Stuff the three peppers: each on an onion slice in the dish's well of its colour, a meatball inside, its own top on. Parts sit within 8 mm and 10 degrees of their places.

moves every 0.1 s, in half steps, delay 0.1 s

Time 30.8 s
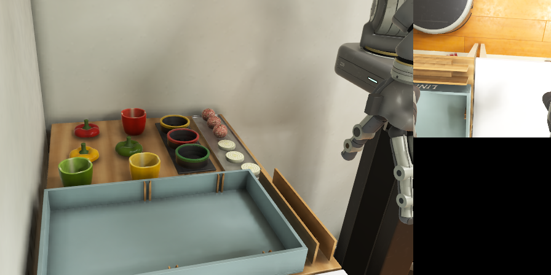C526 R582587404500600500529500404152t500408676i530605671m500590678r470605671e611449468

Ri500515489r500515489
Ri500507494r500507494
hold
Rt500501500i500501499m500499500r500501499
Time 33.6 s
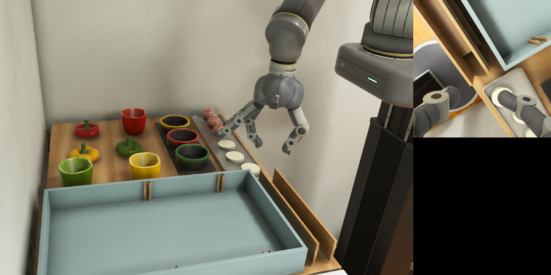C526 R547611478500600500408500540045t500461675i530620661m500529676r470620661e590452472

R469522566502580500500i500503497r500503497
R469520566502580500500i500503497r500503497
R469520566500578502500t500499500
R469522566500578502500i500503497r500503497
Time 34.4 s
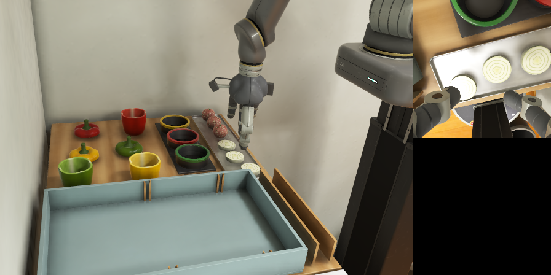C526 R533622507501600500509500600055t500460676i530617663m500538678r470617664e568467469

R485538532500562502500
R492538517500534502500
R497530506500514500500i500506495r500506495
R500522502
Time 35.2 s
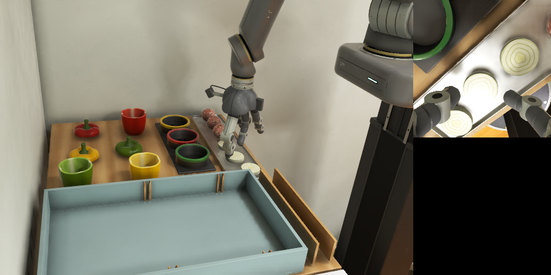C526 R530633513500600500547500588055t500460676i530620662m500538678r470619662e556480467

Ri500504496r500504496
R502508498
R506522495
R504528496
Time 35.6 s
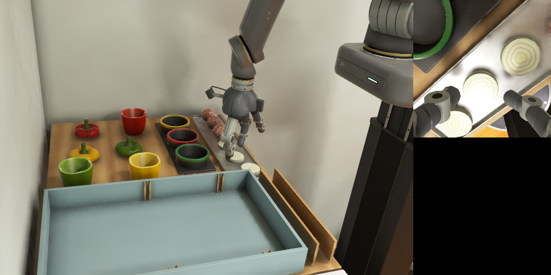C526 R530634513500600500547500588055t500460676i530624658m500538678r470624658e555481467

R502526500t500501500
R500518500t500505500m500496500
R500508500
R500504500t500505500
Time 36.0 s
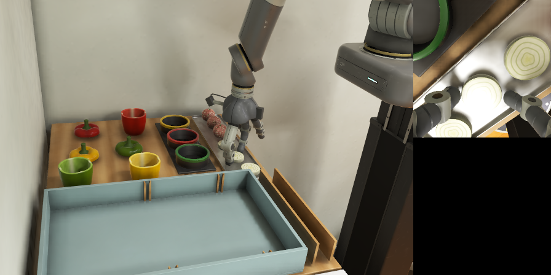C526 R531639512500600500547500588053t500461676i530624657m500537678r470624657e553485467

Rt500501500m500500501
Rt500503499i500499501m500496499r500499501
Rt500506499i500494505m500491499r500494505
Ri500493506r500493506
R500490500502504500500t500506499i500492506m500491499r500492506
R500468500502510500500t500507499i500492506r500492506
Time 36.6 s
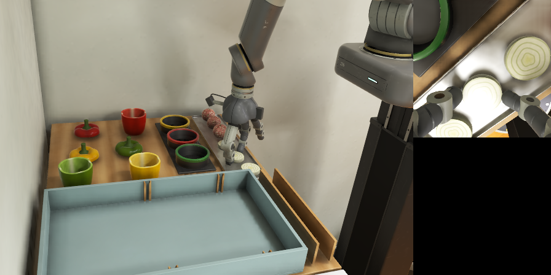C526 R531639512500600500547500588049t500463676i530620661m500535678r470620661e552485467

R479446496500512500500i500492506m500491498r500492506
R448434487500514500500i500492505r500492505
R421448480500514500500i500492505r500492505
R405472476500512500500i500492505r500492505
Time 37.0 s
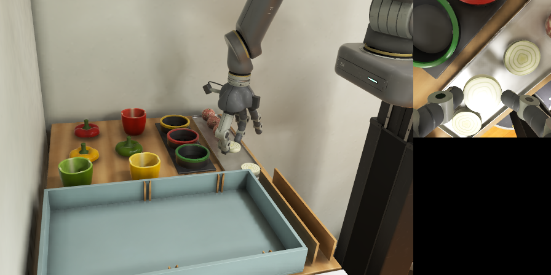C526 R525628511500600500555500584047t500464676i530611667m500535678r470611667e559478465

R405490476500512500500i500492505r500492505
R417500479500514500500i500492505r500492505
R440506486500514500500i500492504r500492504e484540482
R465512492500512500500
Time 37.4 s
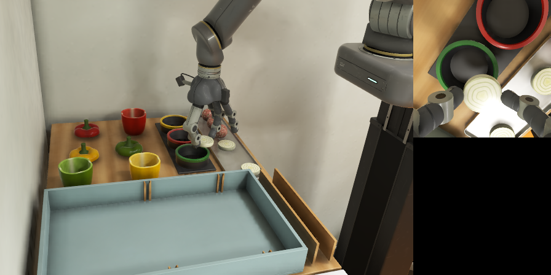C526 R505625506500600500563499578047t500464676i530602673m500534678r470602673e557485461

R483512496498508502500
R494506499498504502500i500497501r500497501
hold
hold
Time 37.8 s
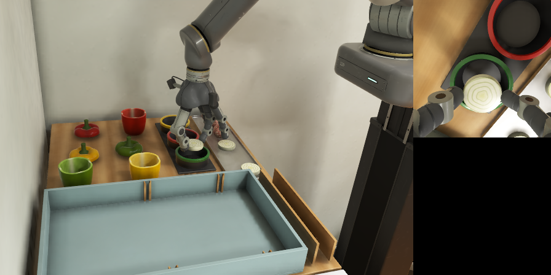C526 R500627505500600500568500573047t500464676i530596676m500534678r470596676e555490459

R500510502
R498520504t500504499m500493499
R498518502t500501500m500498500
R500510500t500499500m500501500
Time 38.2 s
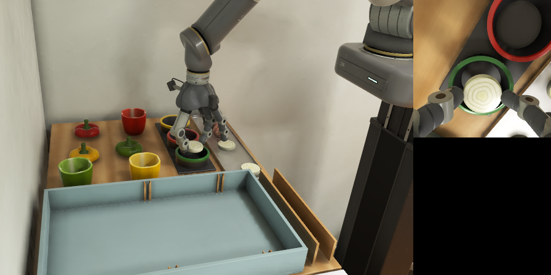C526 R500629505500600500568500573047t500464676i530594676m500534678r470594676e554491459

Rt500498500m500502500
R500500500t500497500m500503500
Rt500496500m500504500
Rt500495500i500513494m500503500r500513494
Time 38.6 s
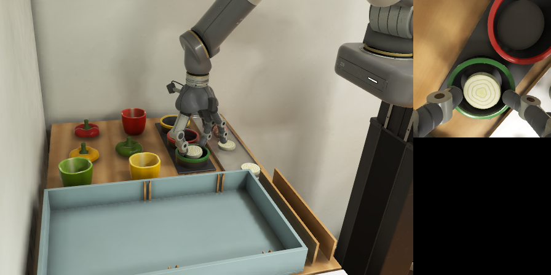C526 R500630505500600500568500573051t500462676i530594676m500537678r470594676e553492460

Ri500517491r500517491
R504498500t500499500i500517490m500499500r500517490
R516490496t500501500i500516489r500516489
R531482493i500514489r500514489
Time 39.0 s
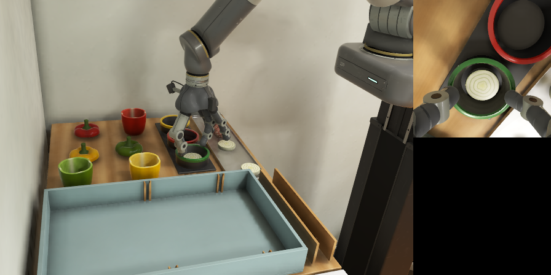C526 R500630505500600500568500573058t500459676i530609669m500539678r470609669e554492459

R559484488i500511491r500511491
R583492483
R592496480r500504497
R592498480i500502499r500502499
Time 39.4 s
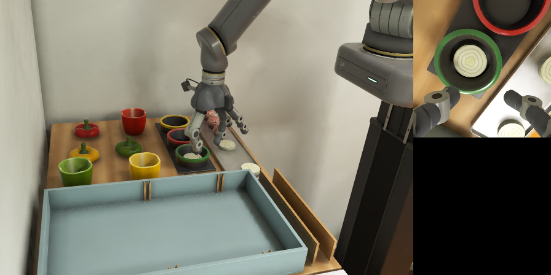C526 R513627503500600500568500573056t500460676i530623658m500538678r470623658e560484458

R591502482
R587506483e535480486
R573514486
R553522488
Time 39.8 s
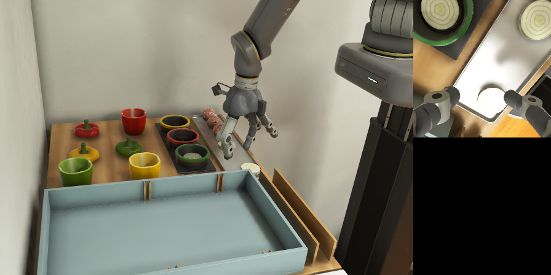C526 R533628498499600500568501573056t500460676i530625656m500538678r470625657e569477455

R528526495
R508522499
R502514500
hold
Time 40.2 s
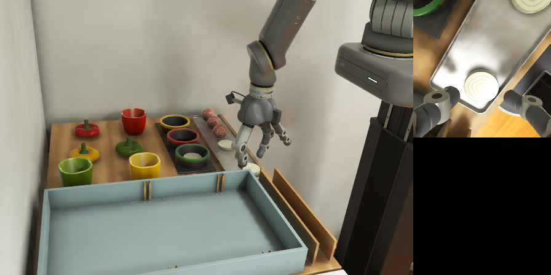C526 R540633497500600500568500573055t500460676i530625657m500538678r470625657e569479453

hold
hold
hold
R500512500
R500522498
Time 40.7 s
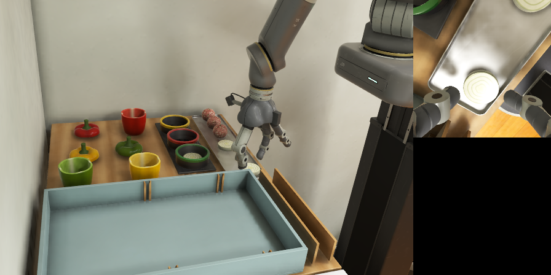C526 R540633497500600500568500573055t500460676i530625657m500538678r470625657e569480453

R500518498
R500508498
R491502491
R484500482
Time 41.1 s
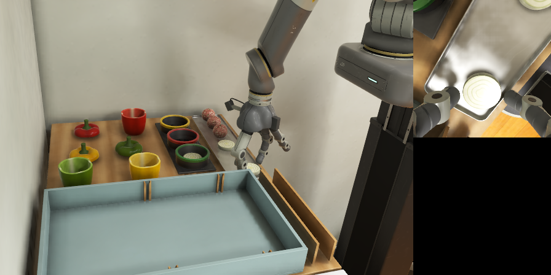C526 R540637496500600500568500573055t500460676i530625657m500538678r470625657e567483452

R480500478
R482500482
R493496495
R502490504
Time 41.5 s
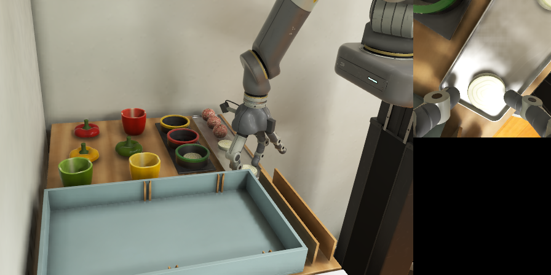C526 R536637492500600500568500573055t500460676i530625657m500538678r470625657e568484451

R507490507
R507492505
hold
hold
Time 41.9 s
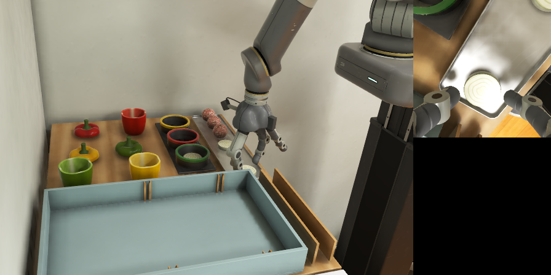C526 R537635493500600500568500573055t500460676i530625657m500538678r470625657e569482452

R500500502
hold
hold
hold
R500514500
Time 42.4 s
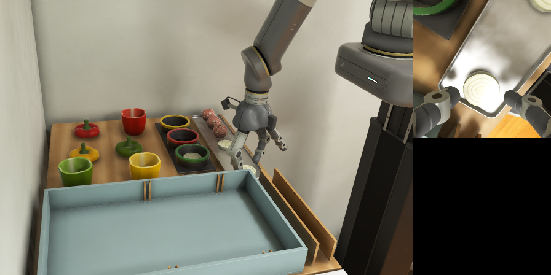C526 R537635494500600500568500573055t500460676i530625657m500538678r470625657e569482452

R500526500t500504500m500496500
R500520500t500505500m500495500
R500508500t500505500m500495500
Rt500501500m500499500
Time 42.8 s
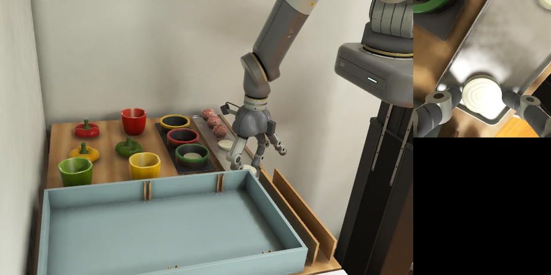C526 R537639494500600500568500573050t500462676i530625657m500536678r470625657e566485451

Rt500503499i500499501m500495499r500499501
Rt500506499i500495505m500491498r500495504
Ri500491508r500491508
R500498500500502500500t500506499i500491507m500490498
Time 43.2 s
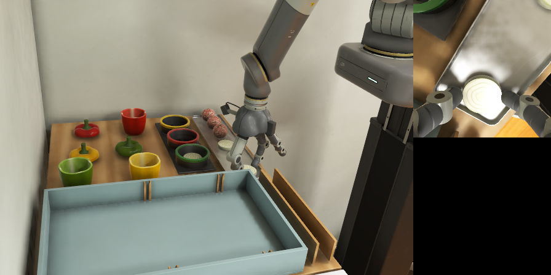C526 R538639494500600500568500573048t500463676i530622659m500534678r470622660e566485451

R498480502500516500500i500492506r500492506
R491458507500530500500t500506499i500492506r500492506
R465450528500534500500i500492505r500492506
R437456551500534500500i500492505r500492505
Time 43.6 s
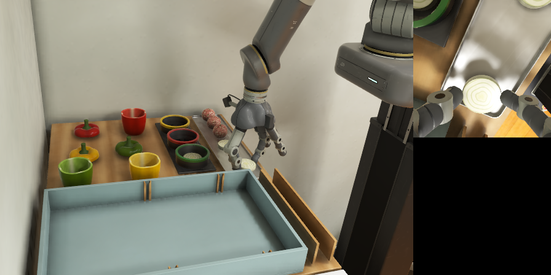C526 R536633495500600500578500562047t500464676i530612667m500534678r470612667e569481452

R420470563500536500500i500494504r500495503
R417484567500536500500i500493504r500498501
R417490567500534500500r500497502
R417490567500534500500i500497502r500496502
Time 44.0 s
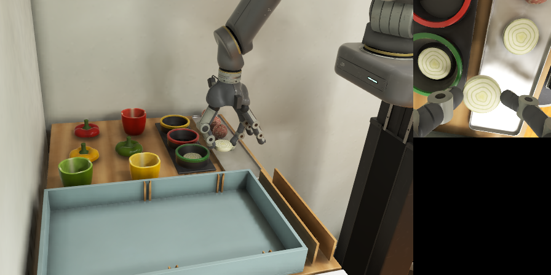C526 R518627509500600500592500538047t500464676i530603673m500534678r470606671e561482458

R417490567500534502500i500497501
R421492567500534502500
R430496558500534500500i500499500r500497501
R441500549500536502500i500497501r500496502
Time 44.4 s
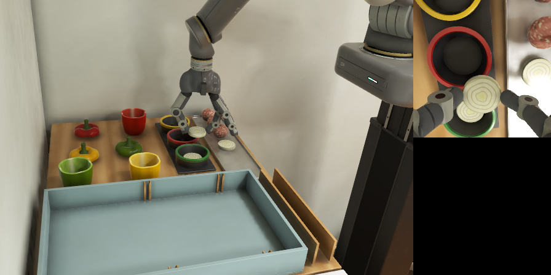C526 R500625524500600500599500512047t500464676i530599675m500534678r470602673e550491465

R459506531500536502500i500496502r500496502
R478512516500532502500r500496502
R491510507502518502500
hold
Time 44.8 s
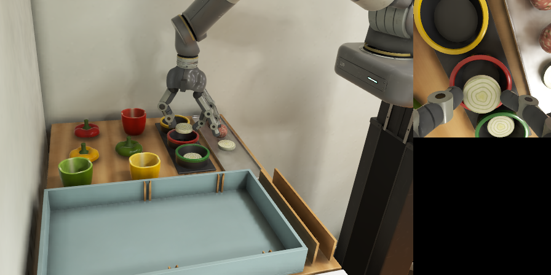C526 R492627530500600500599500487047t500464676i530596676m500534678r470597676e544499468

hold
hold
R502510500
R502520500498500500500t500504499m500493499r500499500
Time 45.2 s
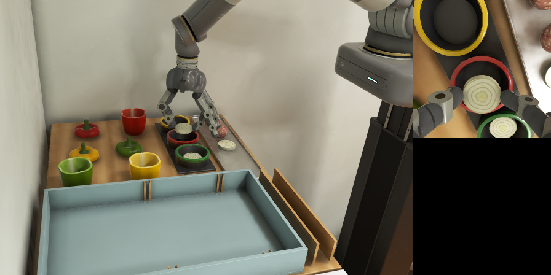C526 R492627530500600501599501487047t500464676i530595676m500534678r470596676e544500468

R500518500t500501500m500498500
R500508502500500500500t500499500m500501500r500501500
R500502500t500498500m500502500r500501500
Rt500496500m500503500
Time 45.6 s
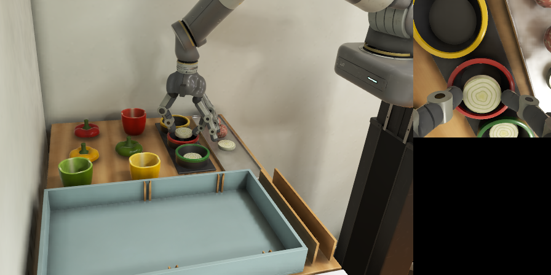C526 R492630530500600500599500486049t500463676i530595676m500535678r470596676e542502469

Rt500495500i500504498m500504500r500503498
Ri500516491m500504500r500515491
Ri500520488r500517490
R504498502500502500500t500501500i500520487m500499500r500519488
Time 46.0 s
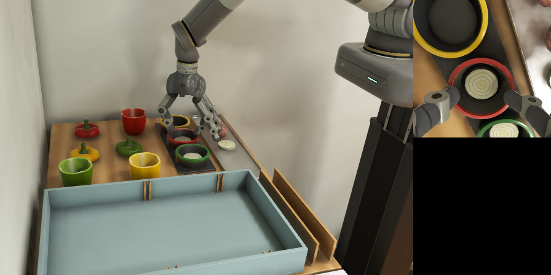C526 R492630530500600500599500486057t500459676i530604672m500539678r470604672e542502468

R516490500496504500500t500501500i500515489m500499500r500515489
R536482500492508501500i500510492r500511491e509474505
R566484501490510501500i500506495r500507494e515464504
R591492500490508501500i500504497
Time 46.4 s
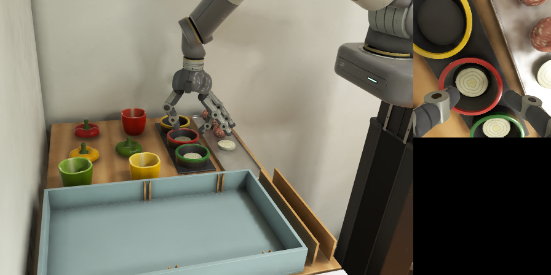C526 R498628530499600496598500482056t500459676i530622659m500538678r470622659e543499469

R597498502492508501500
R595502502492510501500
R581512501490508501500
R561522502490508501500
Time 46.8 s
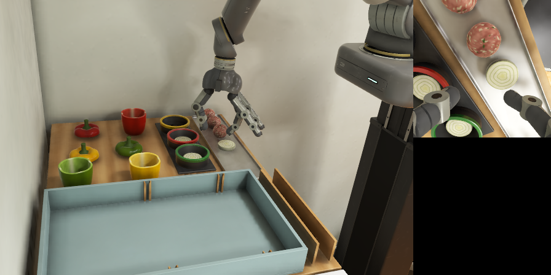C526 R519628530497599490597501475056t500459676i530625657m500538678r470624657e547489471

R532526503492510501500
R512524501492508501500
R502514500
hold
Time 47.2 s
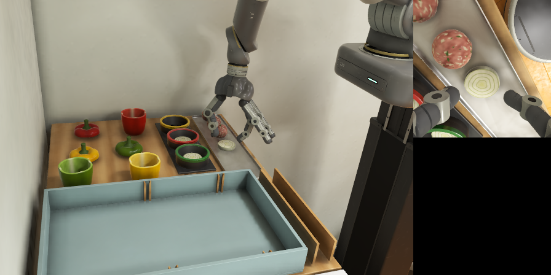C526 R526633530494599484595500469056t500459676i530625657m500538678r470624657e543490477

R500498500500500500500
hold
R500504500
R500524500
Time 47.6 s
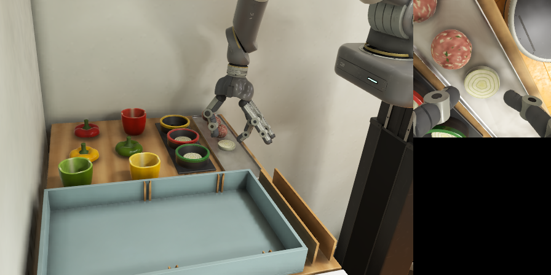C526 R525633530494598484595500469056t500459676i530625657m500538678r470624657e543490478

R500538500t500505500m500495500
R500528500
Rt500505500m500495500
Rt500501500m500498500
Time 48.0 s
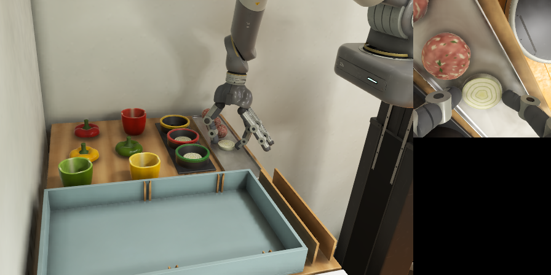C526 R525638530495598484595500469050t500462676i530625657m500536678r470624657e540495478

Rt500504499i500498502m500494499r500497502
Rt500506499i500493506m500491498r500493506
Ri500492507r500493506
R500496500500502500500t500507499i500492507m500490498r500492506
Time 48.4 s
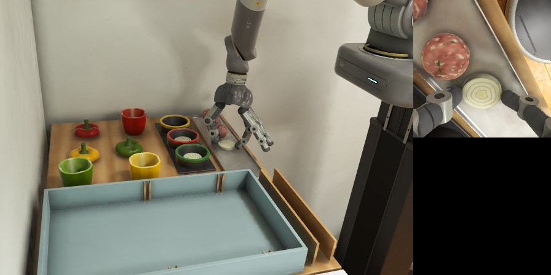C526 R526638530494599484595500469048t500463676i530621660m500534678r470620661e540495478

R500476500500508500500i500492506r500492506
R498450502500514500500i500492506r500492506
R491424507500516500500i500493505r500492505
R477414514500516500500i500494504r500492505
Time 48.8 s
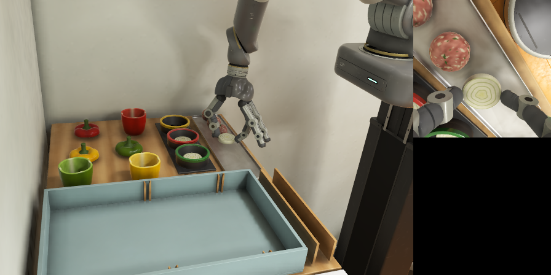C526 R525631530493599484593500462047t500464676i530612668m500534678r470611668e543490477

R449434530500516500500i500497502r500492505
R423466547500516498500i500497501r500492505
R409496556500516498500i500497501r500493504e461540526
R407512556498516500500e453554531
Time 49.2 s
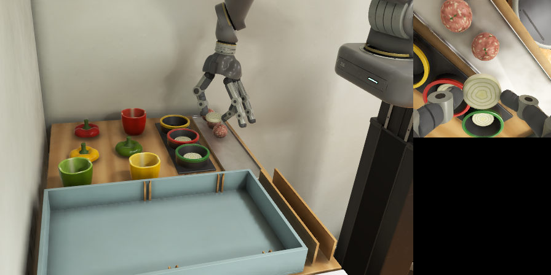C526 R512619538492599485587500451047t500464676i530606671m500534678r470602674e546484479

R409516554500516502500i500494503
R413518552500516502500i500492504r500498500
R423518547500516502500
R438518537500516502500i500494503r500498501
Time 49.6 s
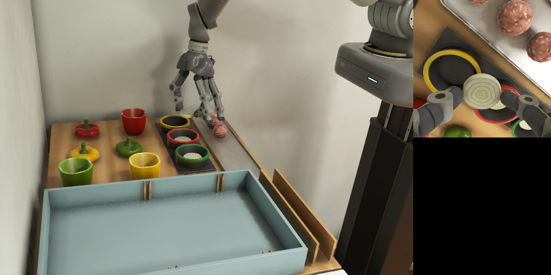C526 R493623550491599486580499440047t500464676i530599674m500534678r470597675e537496487

R460520522500516502500r500498501
R479520510500514502500
R492512505
R498502502502502502500
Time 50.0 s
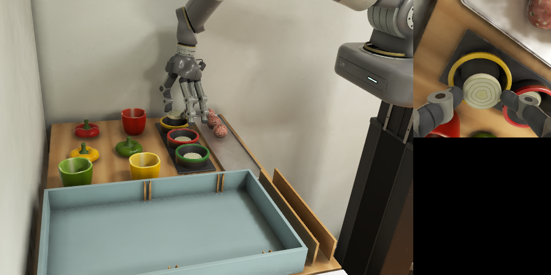C526 R485627555489598487573499432047t500464676i530595676m500534678r470595676e532504491

hold
R502500498500500502500
R500500500
hold
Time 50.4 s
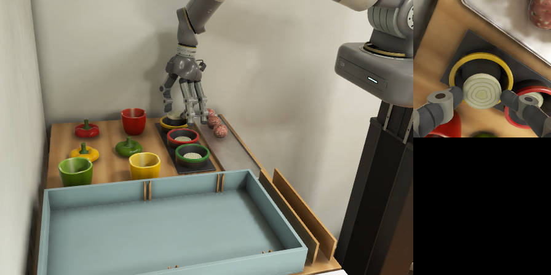C526 R485627555488598487573500432047t500464676i530595676m500534678r470595676e532504491

hold
hold
R498508500
R498518500t500504499m500493499
R500516502t500501500m500498500
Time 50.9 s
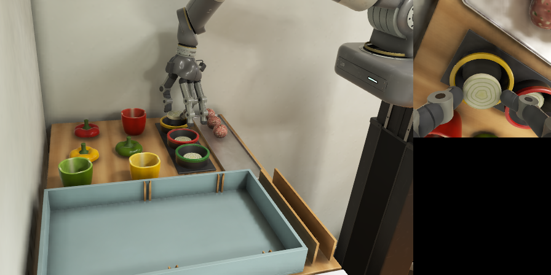C526 R485627555488598487573500432047t500464676i530595676m500534678r470595676e532505491

R500510500t500499500m500501500
Rt500498500m500502500
R500500500t500496500m500503500
Rt500495500i500512494m500505500r500512494
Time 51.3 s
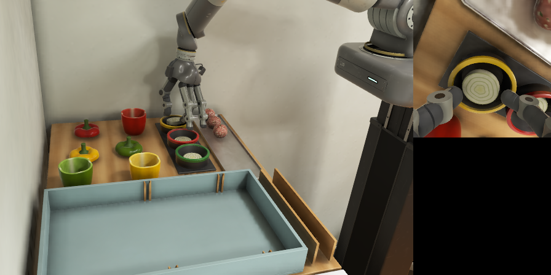C526 R484630555488598487573500432049t500463676i530595676m500535678r470595676e531507492

Ri500517491r500519489
Ri500517490m500503500r500519488
R498494498t500495500i500514490m500505500r500516489
R492478497502496498500t500487500i500511492m500513500r500512491
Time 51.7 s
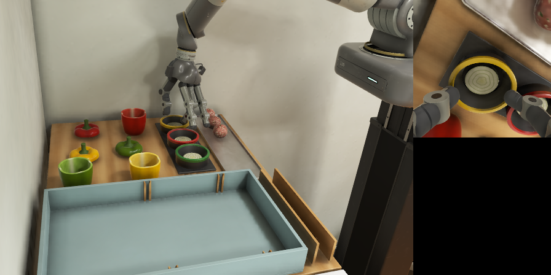C526 R484630555488598487573500432057t500459676i530610669m500539678r470611668e531506492

R477464494504492496500t500486500i500511491m500514500r500509493
R446460486506488495500
R419464479507486493500r500503497
R407474474509486493500i500502498
